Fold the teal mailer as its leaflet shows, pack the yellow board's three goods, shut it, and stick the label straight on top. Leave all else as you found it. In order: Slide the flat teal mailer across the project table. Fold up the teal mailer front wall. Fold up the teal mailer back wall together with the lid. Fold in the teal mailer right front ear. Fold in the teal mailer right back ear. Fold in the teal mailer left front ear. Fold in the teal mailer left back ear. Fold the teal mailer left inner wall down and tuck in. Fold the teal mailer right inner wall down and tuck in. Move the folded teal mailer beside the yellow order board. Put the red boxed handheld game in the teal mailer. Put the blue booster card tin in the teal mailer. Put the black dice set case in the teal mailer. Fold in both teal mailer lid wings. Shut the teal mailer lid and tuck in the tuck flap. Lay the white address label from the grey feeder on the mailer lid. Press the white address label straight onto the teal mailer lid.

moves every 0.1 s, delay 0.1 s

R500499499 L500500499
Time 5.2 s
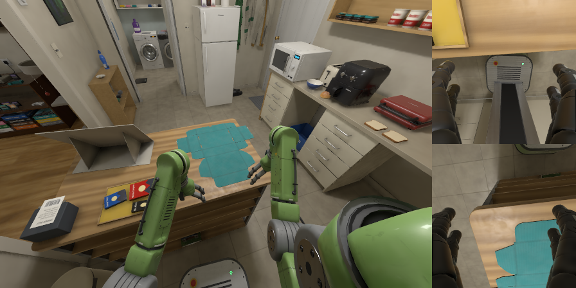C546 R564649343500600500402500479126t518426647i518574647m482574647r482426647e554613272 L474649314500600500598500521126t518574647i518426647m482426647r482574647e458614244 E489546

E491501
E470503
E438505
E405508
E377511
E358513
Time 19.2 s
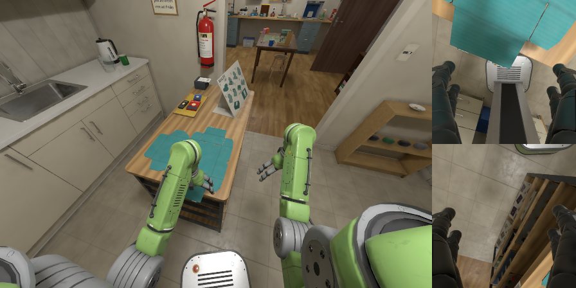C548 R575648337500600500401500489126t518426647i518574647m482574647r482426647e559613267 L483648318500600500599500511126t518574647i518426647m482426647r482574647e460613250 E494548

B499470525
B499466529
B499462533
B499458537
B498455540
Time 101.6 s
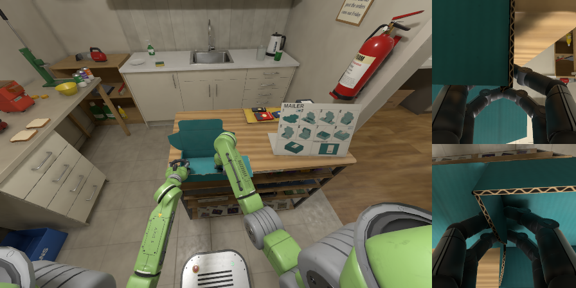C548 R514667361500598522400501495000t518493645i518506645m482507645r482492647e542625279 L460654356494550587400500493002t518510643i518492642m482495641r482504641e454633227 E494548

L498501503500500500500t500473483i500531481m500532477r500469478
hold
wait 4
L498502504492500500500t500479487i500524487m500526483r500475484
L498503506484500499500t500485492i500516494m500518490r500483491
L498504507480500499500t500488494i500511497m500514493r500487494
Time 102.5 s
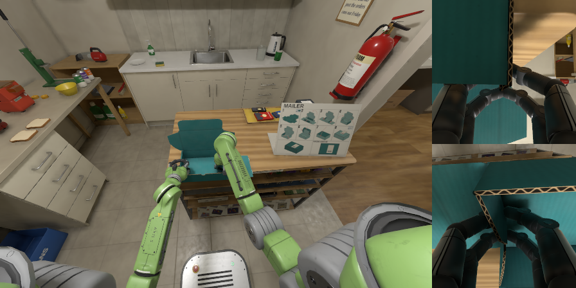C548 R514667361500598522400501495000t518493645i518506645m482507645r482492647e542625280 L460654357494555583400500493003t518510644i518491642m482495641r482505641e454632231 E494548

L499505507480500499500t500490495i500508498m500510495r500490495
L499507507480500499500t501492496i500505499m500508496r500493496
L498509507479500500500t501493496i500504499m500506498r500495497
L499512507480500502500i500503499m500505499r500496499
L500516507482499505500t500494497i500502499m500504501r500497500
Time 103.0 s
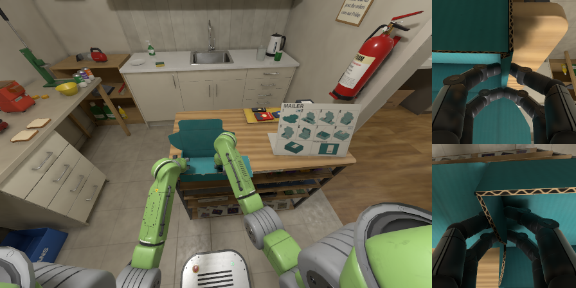C548 R514667362499597522400501495000t518493645i518506645m482507645r482492647e542626280 L459654358495579561400499494006t519511644i518489644m482494640r482506640e456627250 E494548

L500518506487499507500t499496498i500507496m500503501r500498501
L500521505491499508500t499496499i500506497m500502502r500498502
L500522504493500505500t500496499
L499521504494500502500m500501503
Lt500496498i500505498m500500503r500497502
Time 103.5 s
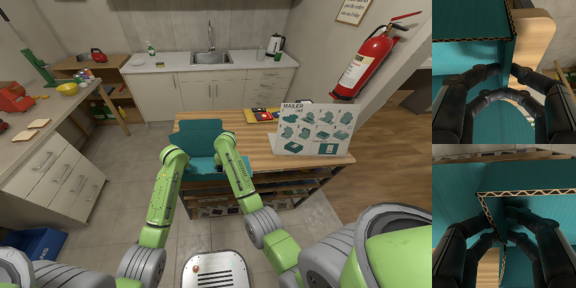C548 R514667363499597523400500495000t518493645i518506645m482507645r482492647e542626281 L460654359486584552401488493007t519512645i518489644m482496639r482508640e457625256 E494548

hold
Li500504498
hold
L499520504495500499500t500496498m500499503r500498502
L500512504495500493500t500500499i500499500m500494505r500502504
L502504504496500488500t500508501i500491502m500485507r500511506
L502503504497501490500t500512501i500485503m500478507r500517506
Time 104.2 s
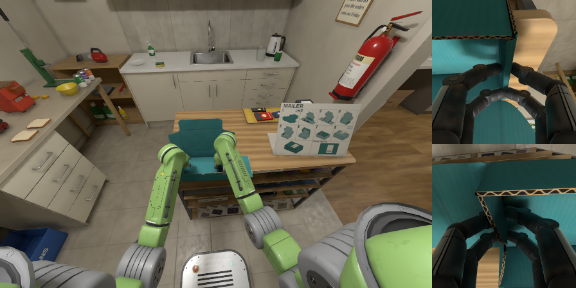C548 R514667362499598522400501495000t519493645i518506645m482507645r482492647e542626280 L460654359493586550400496493012t519516645i518487644m482491643r482510642e457624256 E494548

L502503504t500512502i500486503r500517505
Li500489502r500516504
L500505502t500502500i500492500r500514503
Li500495500r500506501
Li500498500m500499500r500499500
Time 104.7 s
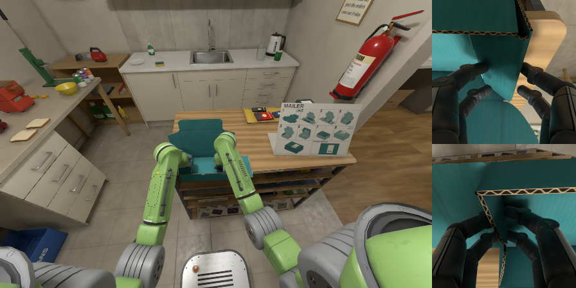C548 R514667361500598522400501495000t519493645i518506645m482507645r482492647e542625279 L461654359497587549400500494040t519526646i518470647m482475647r482530647e457623255 E494548

Lr500496499
Li500501500
Li500502500
Li500503500r500499500
Li500504500
L500502502498500500500t500498500i500501500m500503500r500498500
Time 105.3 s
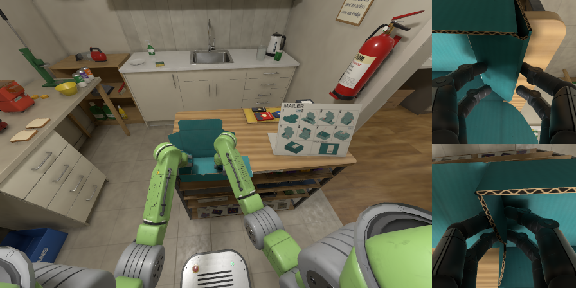C548 R514667361500598522400501495000t518493645i518506645m482507645r482492647e542625279 L461654359497587549400500494040t519526646i518470647m482474647r482526646e457623256 E494548

L500506500492500500500t500499500i500503499
L500511499486500499500t500496499i500508498m500507498r500493498
L500513498482500499500t500495499i500509498m500507498r500492498
L500514498481500499500t500496499
L501513498481500499500t500495499i500509498m500506499r500493499
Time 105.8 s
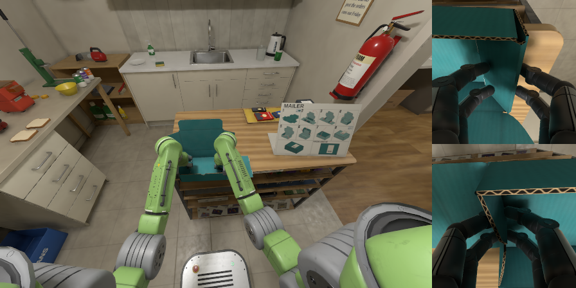C548 R514667361500598522400501495000t518493645i518506645m482507645r482492647e542625279 L461658357498595531400500493030t519522646i518475646m482481645r482521645e457618266 E494548

L500512498482500499500t500495499i500509498m500506499r500492498
L499508499489500500500t500494499i500509498m500507498r500491498
L498505500t500493498i500507499m500508498r500489497
L498503501499500500500t500493498i500505499m500508497r500490497
L498502501m500508498r500490498
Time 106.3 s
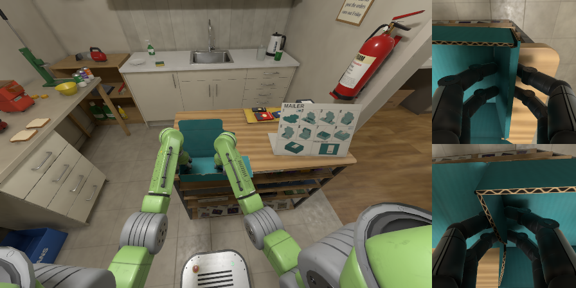C548 R514667361500598522400501495000t518493645i518506645m482507645r482492647e542625279 L461662355498599511400499493014t519515644i518486644m482487644r482515644e457614273 E494548

L498501501i500503499r500492498
L498501502m500507498r500494499
L498501502t500498500
L499502502t500501501i500498501m500503499r500500501
L499508502t500502501
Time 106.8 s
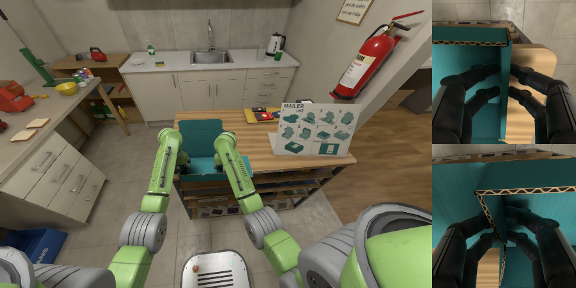C548 R514667361500598522400501495000t518493645i518506645m482507645r482492647e542625279 L460662355499599511400499493008t519512644i518487644m482488644r482511644e457614273 E494548

L500513502i500501500m500502499
L499512501t500499500i500503499m500503499r500497499
Li500504499m500505499r500496498
Lt500497499i500504498m500506498r500494497
hold
